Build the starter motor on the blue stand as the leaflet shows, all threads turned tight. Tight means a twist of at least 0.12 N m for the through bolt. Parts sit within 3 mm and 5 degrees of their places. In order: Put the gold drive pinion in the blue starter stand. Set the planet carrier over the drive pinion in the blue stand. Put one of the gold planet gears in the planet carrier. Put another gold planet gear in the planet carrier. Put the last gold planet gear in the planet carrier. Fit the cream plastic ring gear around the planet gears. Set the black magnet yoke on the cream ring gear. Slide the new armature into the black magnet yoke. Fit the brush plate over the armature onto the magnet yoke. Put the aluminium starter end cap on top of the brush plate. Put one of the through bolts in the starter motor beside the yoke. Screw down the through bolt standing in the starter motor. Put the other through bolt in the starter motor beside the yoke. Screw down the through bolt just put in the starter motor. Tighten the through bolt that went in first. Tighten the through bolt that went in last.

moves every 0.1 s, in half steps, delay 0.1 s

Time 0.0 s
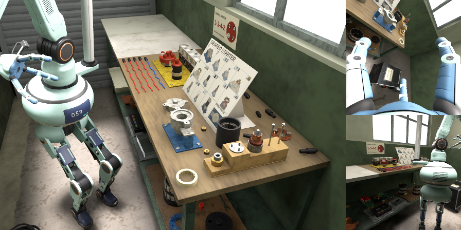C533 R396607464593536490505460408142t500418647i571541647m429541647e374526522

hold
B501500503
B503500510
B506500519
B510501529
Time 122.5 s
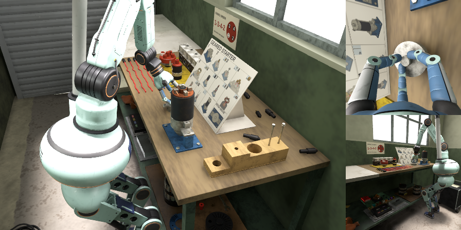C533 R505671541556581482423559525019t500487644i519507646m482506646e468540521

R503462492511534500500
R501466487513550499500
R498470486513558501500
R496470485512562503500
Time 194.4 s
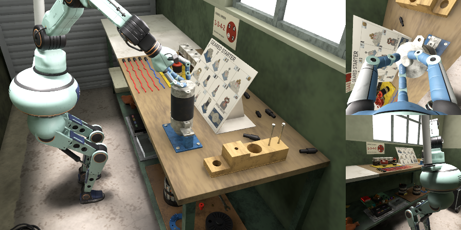C533 R511619488566575509426566489022t500484644i519508646m482508646e411557544

Ri505505501m495505501
Rt500495501m496504501
Ri502502500
hold
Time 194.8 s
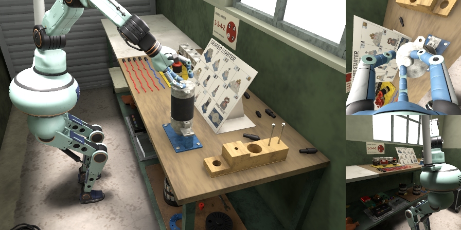C533 R511618488566575509426566489038t500473647i524513647m477513646e411557544

hold
R501480502
R501458502
R500452500
R500460500
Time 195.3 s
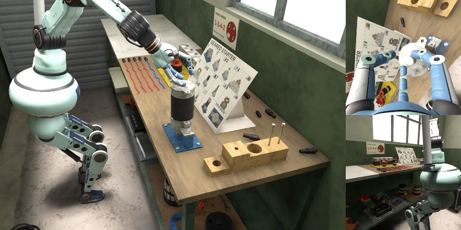C533 R512615488566575508426566489039t500472647i524514646m476514647e411556545

R502478499
R502492499
hold
hold
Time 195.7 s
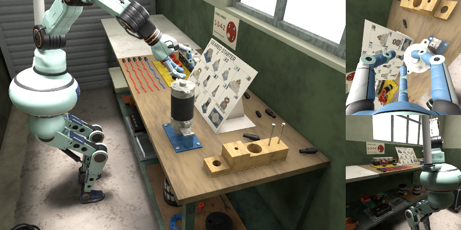C533 R512608488566575508426566489040t500472647i524514646m476514647e410555545

hold
Rt500492502i507504502m493504502
Rt500475505i522512505m478512505
Rt500458503i537521503m464521503
Rt500455498i539523498m461522498
Rt500470495i528516495m472516495
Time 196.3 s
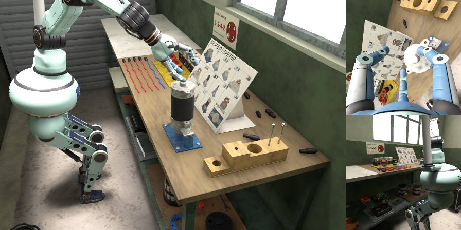C533 R512608488566575509426566489084t500449652i543525652m457525652e410555545

Rt500485495
Rt500495498
hold
hold
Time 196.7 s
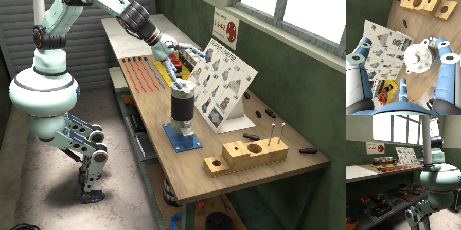C533 R512608488566575509426566489142t500418647i570540647m430541647e410555545

R506498513496494502500t500506501i495497500m505497500
R509498527494486501500t500513500i490494500m510494500
R513498536490480502500i490494500
R514498542486476504500t500509499i491495499m508495499
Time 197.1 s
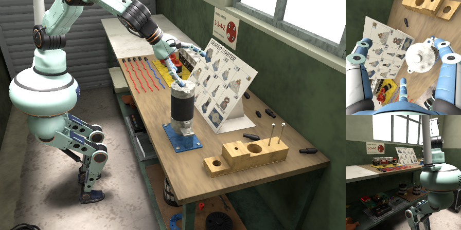C533 R513608491565575510426566484135t500424647i565538647m435538648e411555546

R516498552485470504500t500506499i491495499m509495499
R514498557480466504500t500505500i490495500m509495500
R512500558480462504500t500506500i489494500m510494500
R510500559480460504500t500507500i489494500m510494500
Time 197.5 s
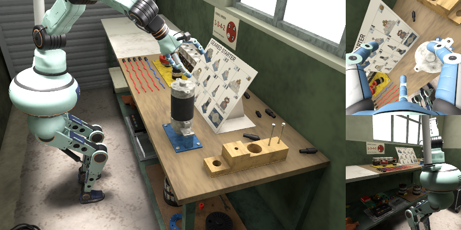C533 R515608500561578514430561464113t500434646i555532646m444532647e413554550

R508502553480462504500t500508500i490494500m510494500
R503502553478460505500t500508500i490494498m510494500
R502502551478460505500t500508500i490494494m510494496
R502500549481460506500t500508500i490494491m510494492
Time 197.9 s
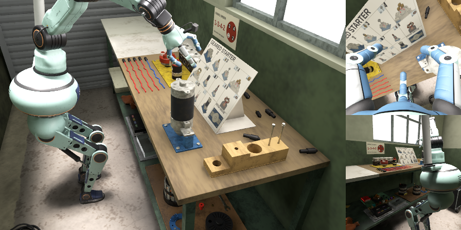C533 R517609514553583518445549433086t500443647i541524646m457525647e415553554

R498502546481460506500t500509500i488493488m511494487
R497502545482460503500t500511496i490494491m510494489
R497502543482458503500t500512492i490494495m510494493
R495502544483458505500t500512489i491495498m510495497
